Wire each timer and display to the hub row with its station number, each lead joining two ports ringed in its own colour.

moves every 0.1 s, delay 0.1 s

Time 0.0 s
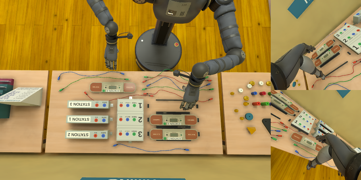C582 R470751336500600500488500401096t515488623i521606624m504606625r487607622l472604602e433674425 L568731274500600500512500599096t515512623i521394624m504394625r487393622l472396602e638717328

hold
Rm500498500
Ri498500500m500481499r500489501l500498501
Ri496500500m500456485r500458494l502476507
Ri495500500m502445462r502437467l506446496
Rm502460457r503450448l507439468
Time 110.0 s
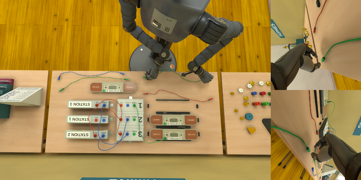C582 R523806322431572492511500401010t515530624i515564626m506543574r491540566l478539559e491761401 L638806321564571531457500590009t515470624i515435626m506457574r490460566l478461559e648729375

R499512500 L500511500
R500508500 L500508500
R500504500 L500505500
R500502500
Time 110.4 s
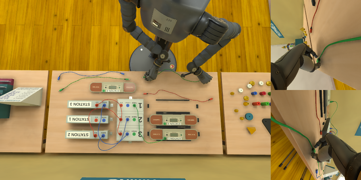C582 R522812322431572492512500401010t515530624i515564626m506543574r491540566l478539559e491761401 L639811321564571530457500590009t515470624i515435626m506457574r490460566l478461559e646732375

hold
L500501500i500501500
Lt501500500
Rt501504500i501495500 Lt501496500i501505500
Li501506500
Rt501505500i501494500 Lt501496500i501507499
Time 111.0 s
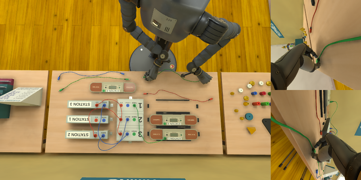C582 R522812322431572491512500401009t515530624i515564626m506543574r491540566l478539559e491761400 L639812321564571530457501590009t514470624i515436626m506457574r490460566l478461559e646732375

Rt500504500i501493499 Lt500496500i501509499
Rt500504500i501492499 Lt500496500
Rt500504500i501492499 Lt500496500i501508499
R499502502t500504500i501492499 Li501509499
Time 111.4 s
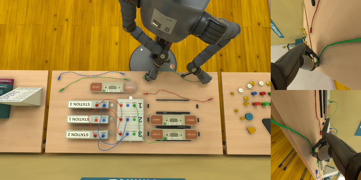C582 R522812322431572491512499401002t515535624i515561626m506544574r491540566l478539559e491761400 L639812321564571530457501590002t515465624i515440627m506457574r490460566l478461559e646732375

Rt501506498i502491497 Lt501490497i502514495m500500499r500500499l501500499
Rt502517494i504480492m500500497r500501498l501501498 Lt503480491i505524489m500500497r500500497l501500497
Rt503526488i506471486r500500497 Lt504471486i507532483
Rt503527487i506469484m500500497l501500497 Li506531484m500500497r500500497l500500497
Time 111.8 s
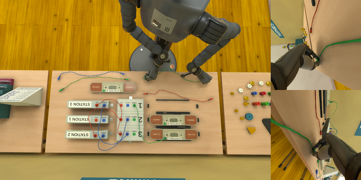C582 R522811322431572491512499401000t515537624i516559626m506544574r491540565l479539559e491761400 L639812321564571530457501590000t515463624i516442626m506456573r490460565l479461558e646732375

Rt504527487i506468484m500500497r500500497l500500498 Lm500500497r500500497l500500498
Rm500500497r500500497l500500498 Lm500500497r500500497l500500498
Rm500500497l500500498 Lm500500497r500500497l501499498
Rm500500497r499500497l500501498
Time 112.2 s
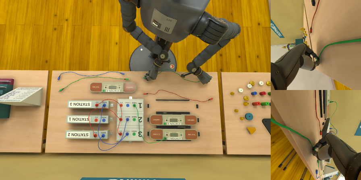C582 R522812322431572491512499401000t515538624i516558626m506544569r491540562l479540556e491761400 L639812321564571530457501590000t515462623i516442626m506456569r490460561l479460555e646732375

L499501501m500500497r500499497l500499498
R501500502m500500497r500501497l500501498 L498499501
R502496501 L496494501t504474488m500500497l500500498
R502487500500500500500m500500497r500501498l500501498e498500498 L492485498500500502500t503476490i505528487m500500497r499499498l500499498
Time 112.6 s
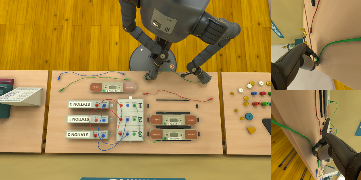C582 R522811322431572491512500401000t515538624i516558626m506544566r490540558l478541553e491761401 L638811321564571530457501590000t515462624i516442626m506456566r490459558l479459552e646732375

R500478498498502499500t503520492i505476489l500501498e497500498 L486477494500501503500t502484495i503520492e506495497
R493472495495505497500t502512496i503484494m500501498r499501499 L477471487500503506500t502489496i502516494m500499498
R485469492493508495500 L469469481499503509500t502488496r500498499
R474469489490511493500r500502499 L462471474499504511500
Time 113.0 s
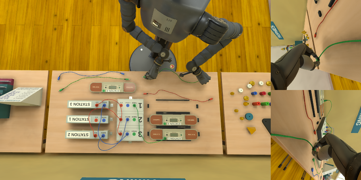C582 R521801321433574491507494400000t515537624i516558626m507545563r490541556l478542551e489761400 L630801317559576528460498591000t515464624i516443626m506455563r490458556l478458551e648730374

R466471486487514491500 L458474469498505512500e493516481
R462473485486515491500 L455477468498505513500e489520477
R461475485486515491500 L453480468499505513500e482525475
R460477486486515491500 L451483470499505512500e476527474
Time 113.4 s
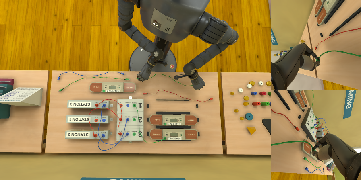C582 R506789315442581490484476404000t515537624i516558626m507545563r490543556l478542551e484760402 L610790303545586522467493594000t515464624i516443626m506455562r490457556l478458551e645737367

R461479486485515491500 L450484472498504511500e472527472
R461480486485515491500 L449485474498504512500
R460481486486515492500 L447486476499505512500
R461481486486515492500e490498496 L446487478499505512500
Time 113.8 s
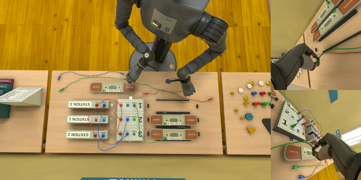C582 R489780308451586483459461418000t515537624i516558626m507545563r490543556l478542551e478759403 L588783291531594517475490596000t515464624i516443626m506455562r490457556l478458551e633749355

R461482486486515491500e491498494 L446487479498504512500
R461484486486515491500e493499494 L446487481498504512500
R461485486485515491500 L445487483498505513500
R462486487485515491500 L444488484498505513500
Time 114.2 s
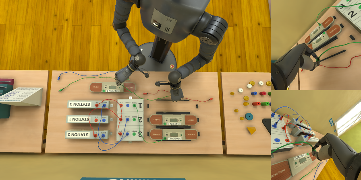C582 R472772301458588475436453440000t515537624i516558626m507545563r490543556l478542551e474759401 L563777281515598513484489598000t515464624i516443626m506455562r490457556l478458551e615757343

R462486487486515491500 L444488484498505513500t503486496i503515495e469504475
R461487486486515491500 L444489485499505514500t503483494i503518493e476500470
R461488486486515491500e496498486 L445489485499506515500t503480493i504520492e482497468
R462490486486515491500e487495484 L444490486498506516500t503478491i504523490e484495471
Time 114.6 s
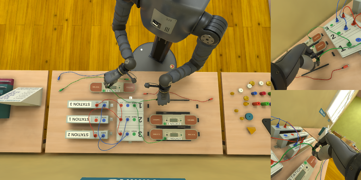C582 R455766295464587465418453468000t515537624i516558626m507545563r490543556l478542551e473758397 L537772274496599511494489599000t515464624i516443626m506455562r490457556l478458551e600759332

R462490487486515491500e485494483 L444490486498506516500t504475489i503527487e484494474
R461491487486515491500e487494483 L444491487498506517500t506474488i500529485e487493473
R462492487485515491500e485492483 L444492487498506518500t508473487i504530484e488492476
R463493486485515491500e488492482 L444494487498507519500t508472487i506530485e489491478
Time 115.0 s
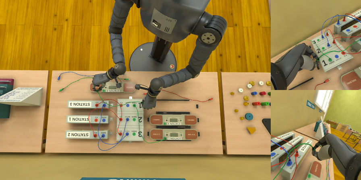C582 R438762288467583454408462497000t515537624i516558626m507545563r490543556l478542551e468756389 L511768268473596509506492600000t513463624i516443626m506455562r490457556l478458551e593756319

R463495486486515491500e489491481 L444495487497507519500e488492482
R462496487486515491500e487490481 L445497486497507520500e489492482
R462497487486514491500t503517494i502482493e491491481 L445499487498508521500e490490481
R467500488488513491500t503515495i502484494e493491483 L451502488498507519500e490491484
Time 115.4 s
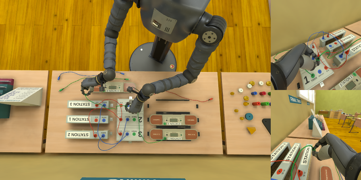C582 R421760282467576444406478526000t515537624i516558626m507545563r490543556l478542551e462752381 L485765262448585510519499598000t515463624i516443626m506455562r490457556l478458551e586753310

R473501490490511493500i503483494e489490486 L459503489498505517500e490491486
R480500493492508496500t503514496i503485495e490492490 L471504492499504513500e494492487
R488500496495505497500 L483504495499503508500e496495493
R495500499t502514495 L493503497499501504500e498499499
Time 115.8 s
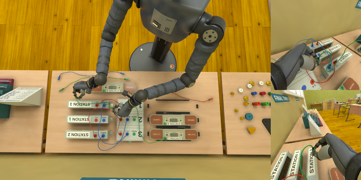C582 R410760277465571439409492542000t516536624i516558626m507545563r490543556l478542551e458748375 L467766258432572514526506596000t516463624i516443626m506455562r490457556l478458551e582748303

Lt504475489i505526488
R500500501500500500500 Lt503482494i503518493
R500500500 Lt503487495i502514495
hold
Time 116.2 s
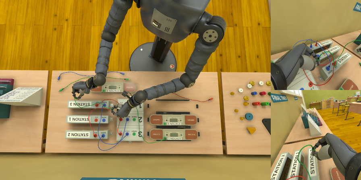C582 R409760277465571438410493543000t516537624i517558626m507545563r490543556l478542551e458747374 L466766258431571513526508596000t516464624i516443626m506455562r490457556l478458551e581748302

L500500500
B500500506
B500500517
B500500531
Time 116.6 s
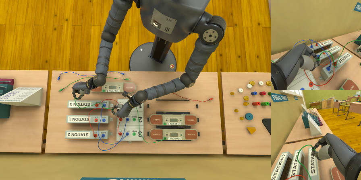C582 R410760275466571438409493542000t516537624i517558626m507545563r490543556l478542551e458747373 L468766257430571513525508597000t517464624i516443626m506455562r490457556l478458551e582748303

R502500499 L502500499 B499500544
R503500498 L503500499 B499500555
B500500563
B500500568
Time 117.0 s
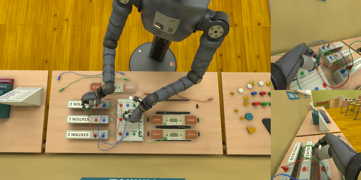C582 R429760256476571434404493528000t516537624i517558626m507545563r490543556l478542551e461747362 L488766246429571502511508599000t517464624i516443626m506455562r490457556l478458551e593748307

Lt501486496 B499500572
L500500500 B499500573
R501499501 L501499500 B499500572
B499500569
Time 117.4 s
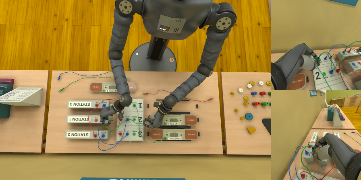C582 R461760233491571430400493506000t516537624i517558626m507545563r490543556l478542551e470747343 L521766236431571487489508599000t516464624i516443626m506455562r490457556l478458551e610748319

B500500563
B500500555
R498500500 B500500544
L498500501 B500500533
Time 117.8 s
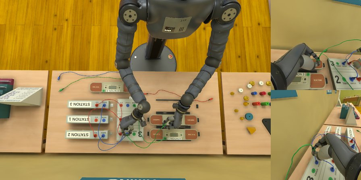C582 R492760219504571429401493488000t516537624i517558626m507545563r490543556l478542551e480747328 L551766233434571474471507595000t516464624i516443626m506455562r490457556l478458551e623748332

Rt503513496i501484494 B500500520
R498500501 L498500500
L498499500
hold
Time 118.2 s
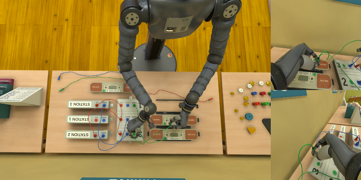C582 R500760217507571430402493483000t517536624i516558626m507545563r490543556l478542551e485747324 L558766234435571471466507594000t516464624i516443626m506455562r490457556l478458551e626748337

hold
Lt500486495
hold
L500500500
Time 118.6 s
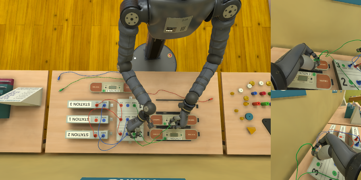C582 R500760217507571430402493483000t517536624i516558626m507545563r490543556l478542551e484747324 L558766234435571471466508594000t516464624i516443626m506455562r490457556l478458551e626748337

Rt501514495
hold
hold
hold
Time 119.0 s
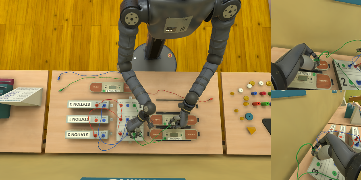C582 R500760217507571430402493483000t517536624i516558626m507545563r490543556l478542551e484747324 L558766234436571471466508594000t515464624i516443626m506455562r490457556l478458551e626748337

hold
R500506500t500514495 L500506500
R500514500 L499513501
R500524501 L499522501
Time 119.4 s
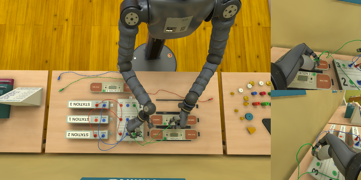C582 R500762217507571430402493483000t517536624i516558626m507545563r490543556l478542551e484748324 L558768234436571471466508594000t515464624i516443626m506455562r490457556l478458551e626748337

R499532501 L499530501
R499538501499500500500e498503505 L499536501
R500540501e494499500 L499537501
R499537500e497498498 L499534501
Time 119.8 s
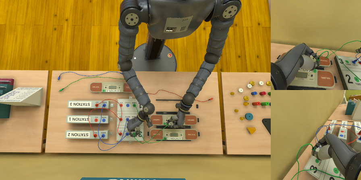C582 R500777217507570429402493483000t516536624i516558626m507545563r490543556l478542551e485749327 L557782234435571471466508594000t515464624i516443626m506455562r490457556l478458551e623750339

R500532500e503500499 L500531500
R501527501t500514495e505501500 L500525500
R501522501 L500520500
R500515500 L500514500
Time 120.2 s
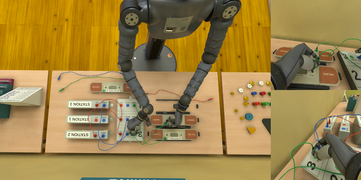C582 R500791217507570429402493483000t516537624i516558626m507545563r490543556l478542551e485749326 L557794234435571471466507594000t515464624i516443626m506455562r490457556l478458551e619751341

R499509500 L500509500
R500504500
hold
hold
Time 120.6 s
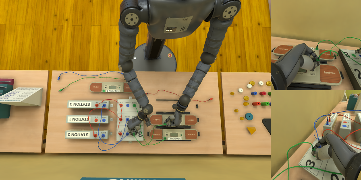C582 R500794217507570429402493483000t516537624i516558626m507545563r490543556l478542551e486749326 L557798234436571471466508594000t515464624i516443626m506455562r490457556l478458551e617752341

hold
hold
R499503500501500498500 L501503500503501501500
R498505500501500496500 L501506500505501502500
R499505500 L502505499
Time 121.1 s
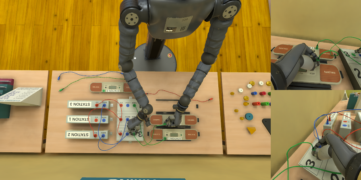C582 R499795217509570430402495483000t516537624i516558626m507545563r490543556l478542551e486749326 L557799234435571473467505594000t515464624i516443626m506455562r490457556l478458551e618751340

R500504500 L500504500
R500504500 L500503500
R500504501 L500504500
R500505501 L500505500
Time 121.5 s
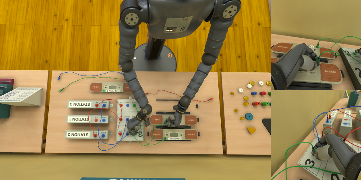C582 R499797217510570430402497483000t516537624i516558626m507545563r490543556l478542551e486749326 L557801234434571475467503594000t515464624i516443626m506455562r490457556l478458551e619750338

R500506500 L500506500
Rt499515495i503483494 Lt502484494i503516494
Rt500518493i504480492 Lt502482493i503519493
Rt500521492i504477490 L500504500t502479492i504522491
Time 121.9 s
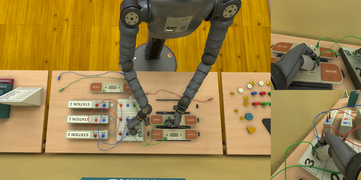C582 R499798217510570429402496483000t516537624i516558626m507545563r490543556l478542551e487749326 L557801234434570474467503594000t516464624i516443626m506455562r490457556l478458551e618750338

R500504500t500523490i503474488 Lt503476490i505525489
Rt501525489i502472486 Lt503474489i506528487
Rt502528487i503469484 Lt503472487i506530485
hold
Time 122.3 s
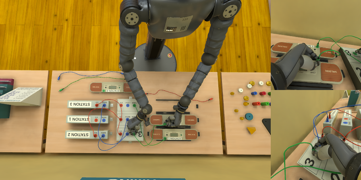C582 R499798217510570429402497483000t515538624i517558626m507545563r490543556l478542551e487749326 L557802234434570474467503594000t516463624i516443626m506455562r490457556l478458551e618750338

hold
R500506500501500501500 L500506501500500499500
R501508500500500502500 L500508501499500499500
R501510500500500503500 L500510502498499499500
